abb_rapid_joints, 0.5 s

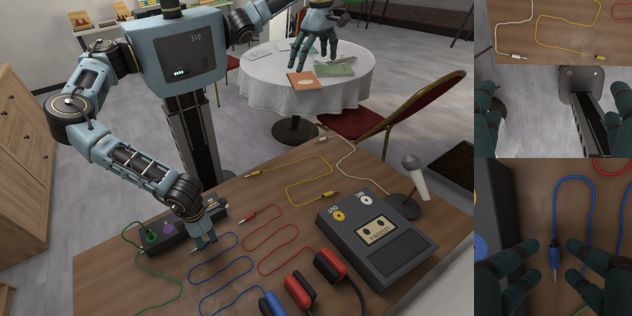R joints 85 32 -114 71 98 -64 38, 540 -204 56, -4 3 -100, 100 -2 -4, 25, tips 19 -21 131, 19 20 131, -19 21 131, -19 -21 131. L joints 146 62 -122 109 119 -100 133, 406 282 399, 0 0 -100, 0 -100 0, 112, tips 19 66 131, 19 -66 131, -19 -66 131, -19 66 131. Torso joints 732. Base. Camera 883 -234 661, -65 32 -69, 51 86 -9
T_ROB_R: MoveAbsJ [85.4,32.4,-113.7,71.3,98.0,-64.3,38.3], vmax, fine, tool0;
T_ROB_R: g_MoveTo 25.2;
T_ROB_R: Set_thumb [18.7,-21.0,131.1];
T_ROB_R: Set_index [18.6,20.5,131.1];
T_ROB_R: Set_middle [-18.6,20.6,131.0];
T_ROB_R: Set_ring [-18.6,-20.8,131.2];
T_ROB_L: MoveAbsJ [145.6,61.7,-122.1,109.3,118.7,-99.6,132.8], vmax, fine, tool0;
T_ROB_L: g_MoveTo 111.7;
T_ROB_L: Set_thumb [18.6,66.1,131.0];
T_ROB_L: Set_index [18.6,-66.1,131.0];
T_ROB_L: Set_middle [-18.6,-66.1,131.0];
T_ROB_L: Set_ring [-18.6,66.1,131.0];
Set_torso [731.7];
Set_base [0.0,0.0,0.0];

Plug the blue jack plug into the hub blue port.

T_ROB_R: MoveAbsJ [79.9,29.0,-113.5,65.3,96.9,-61.0,36.6], vmax, fine, tool0;
T_ROB_R: g_MoveTo 15.5;
T_ROB_R: Set_thumb [18.7,-16.0,131.1];
T_ROB_R: Set_index [18.6,15.5,131.1];
T_ROB_R: Set_middle [-18.6,15.7,131.0];
T_ROB_R: Set_ring [-18.6,-15.8,131.2];
Set_base [0.0,0.1,0.0];
